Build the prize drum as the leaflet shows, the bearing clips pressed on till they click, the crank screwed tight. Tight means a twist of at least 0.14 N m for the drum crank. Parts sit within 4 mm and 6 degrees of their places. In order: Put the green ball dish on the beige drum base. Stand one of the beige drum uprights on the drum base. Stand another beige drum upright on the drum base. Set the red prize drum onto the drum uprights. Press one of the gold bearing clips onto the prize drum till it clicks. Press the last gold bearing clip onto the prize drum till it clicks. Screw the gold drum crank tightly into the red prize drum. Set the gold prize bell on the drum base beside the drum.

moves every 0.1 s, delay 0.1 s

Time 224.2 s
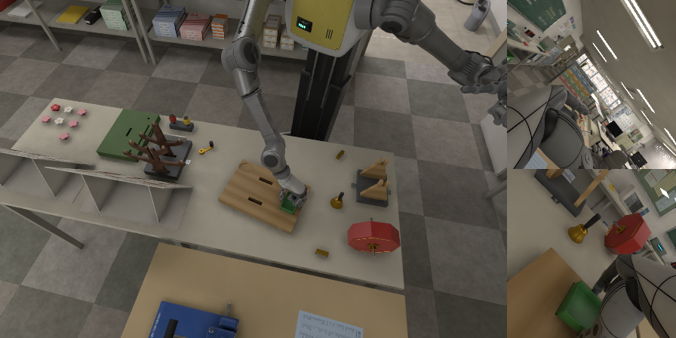C557 R537749373490597476590499456035t512513634i515579635m507548568r489546560e489642452 L629610364403498476476504597074t509510633i516388634m506453580r490457572e697665466

R501500503t499518498
R501501503t499518498
Rt499519498
Rt499518498
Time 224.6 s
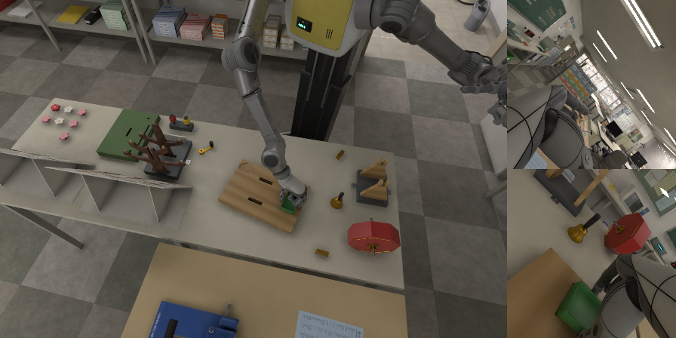C557 R538749373490597476590499456035t512512634i516579635m507548568r489546560e490642452 L629610364403498476476504597074t509510633i516388634m506453580r490457572e697665466

R501501504t499519498
R502500504t499519498
Rt499519498
R501500503t498519498
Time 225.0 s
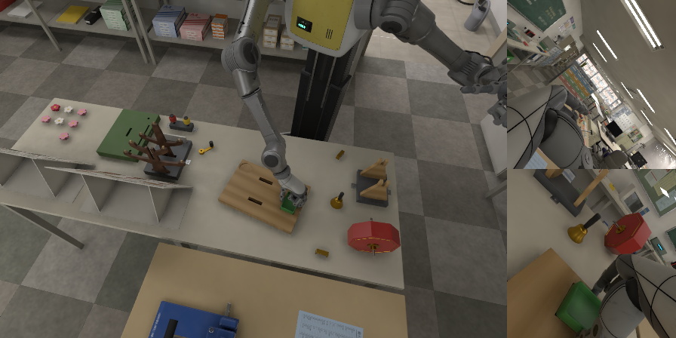C557 R538749373490597476590499456035t512512634i516579635m507548568r489546560e489642452 L629610364403498476476504597074t509510633i516388634m506453580r490457572e697665466

Rt498519498i503483497
R501501503t498519498
Rt499519498
R503500504t498519498
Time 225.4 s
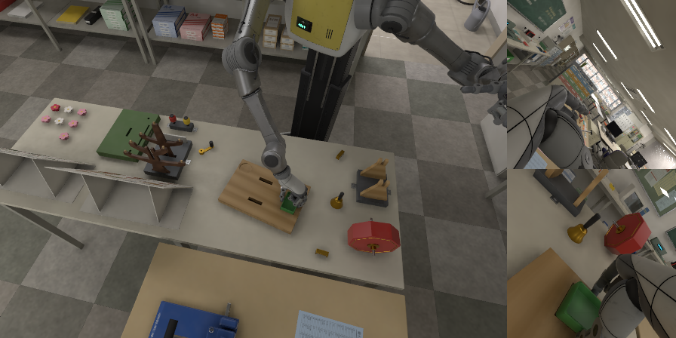C557 R538749373490597476590499456035t512512634i516578635m507548568r489546560e490642452 L629610364403498476476504597074t509510633i516388634m506453580r490457572e697665466

R504499504t498519498
Rt498519498
R503498503t498519498
R502498503t498519498i502484497
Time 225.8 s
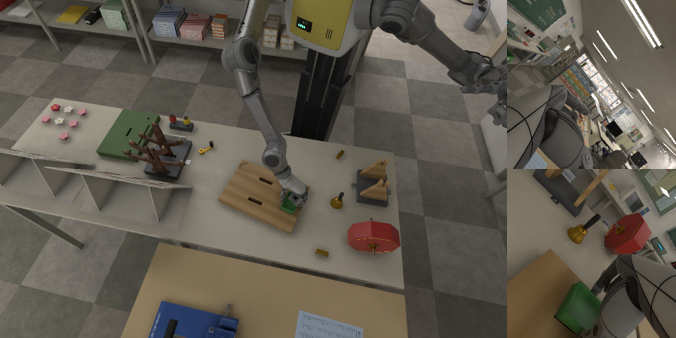C557 R538749373489597477590499456035t512511634i516578635m507548568r489546560e490642452 L629610364403498476476504597074t509510633i516388634m506453580r490457572e697665466

R501499503t498519498
R501500503t498519498
Rt498519498
R501501503t498519498
R501501502t498519498
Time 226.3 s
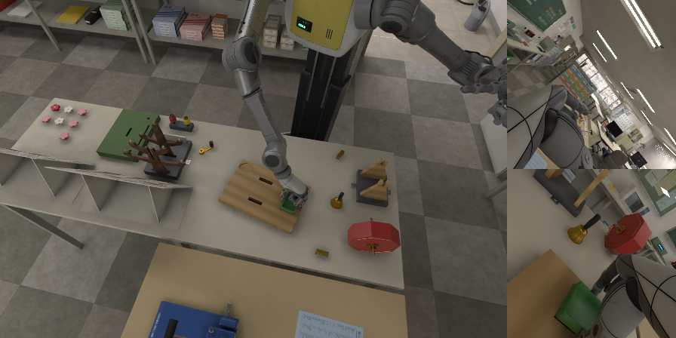C557 R538749373489597477590499456036t512511634i516578635m507548568r489546560e490641452 L629610364403498476476504597074t509510633i516388634m506453580r490457572e697665466

R501500500t498519498
R502499500t498519498
R501500503t499520498i502486497
R500500504t499520498
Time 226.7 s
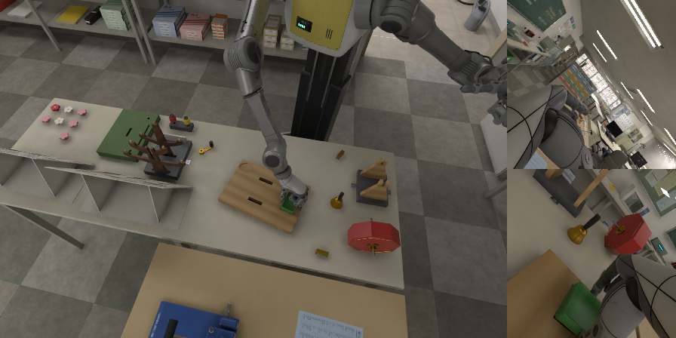C557 R538749373489597477590499456036t512510634i517577635m507548568r489546560e492641451 L629610364403498476476504597074t509510633i516388634m506453580r490457572e697665466

R500501504t499520498
Rt499521498
R501502503t499521498
R501501502t499521498
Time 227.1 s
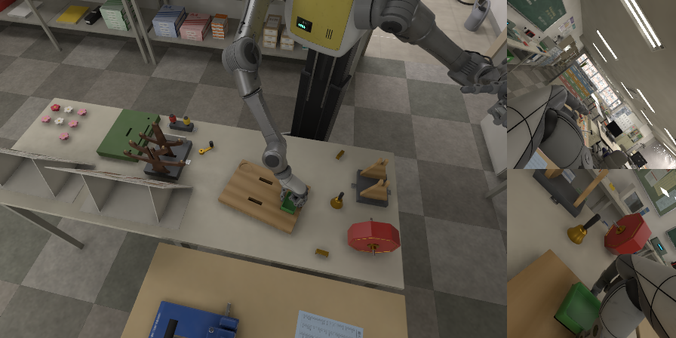C557 R538749373490597477590499456036t512511634i516577635m507548568r489546560e490642452 L629610364403498476476504597074t509510633i516388634m506453580r490457572e697665466

R500500500t499520498
R501500502t499520498
R501500504t499520498
Rt499520498
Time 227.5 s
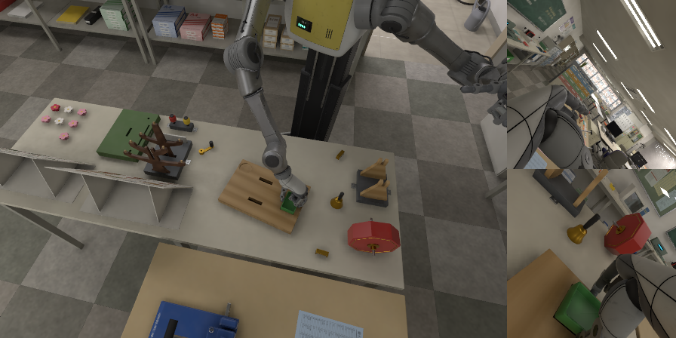C557 R538749373489597477590499456036t512510634i517577635m507548568r489546560e491641452 L629610364403498476476504597074t509510633i516388634m506453580r490457572e697665465

R500501504t499520498
Rt499520498
R501501503t499521498
R500499501t499521497
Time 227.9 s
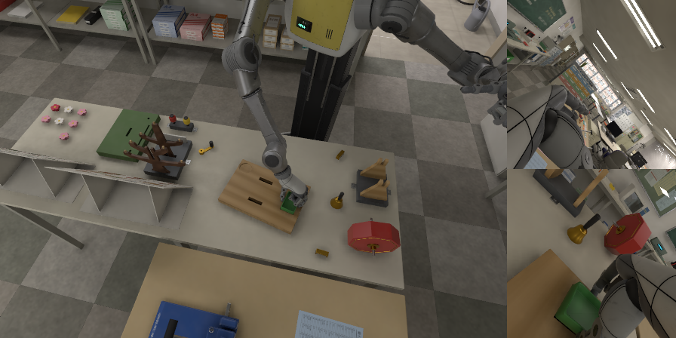C557 R538749373490597477590499456036t512511634i516578635m507548568r489546560e490642452 L629610364403498476476504597074t509510633i516388634m506453580r490457572e697665466

R499499500t499520498
R500499499t499520498
R499498500t499520498
R499498503t499520498
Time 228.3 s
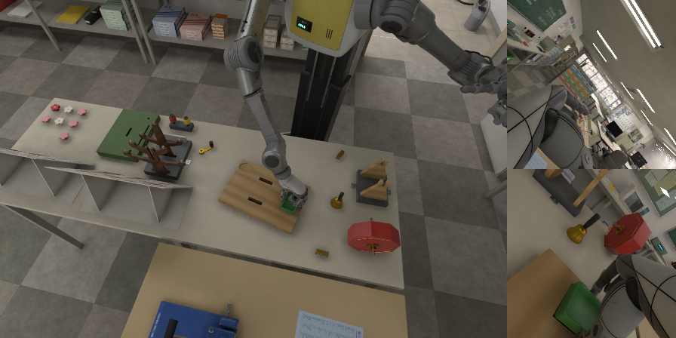C557 R538749372490597477590499456036t512511634i517577635m507548568r489546560e492640451 L629610364403498476476504597074t509510633i516388634m506453580r490457572e697665466

R499500503t499520498
Rt500520498
R499501503t499519498
Rt500520498
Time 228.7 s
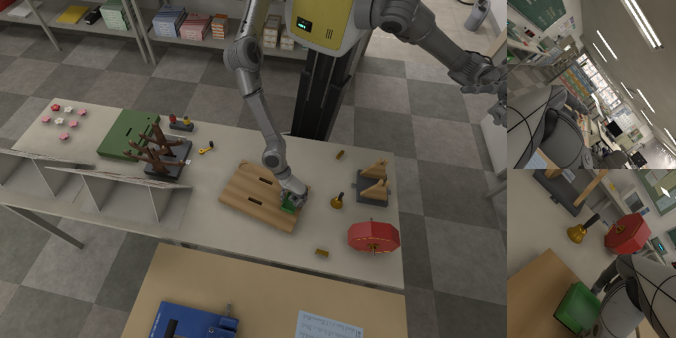C557 R538749372489597477590499456035t512511634i517578636m507548568r489546560e491640451 L629610364403498476476504597074t509510633i516388634m506453580r490457572e697665466

R498500502t500520498
R497499501t500521497i501484496
R497499500t500520497
R497498499t500519498
